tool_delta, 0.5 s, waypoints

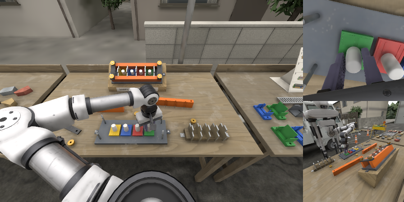R -11 526 334, 0 100 0, -91 0 -42, 27. Base. Head 0 45. Camera 572, 0 71 71, 100 0 0

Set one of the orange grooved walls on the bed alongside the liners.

R500499472500501499507 B500500500
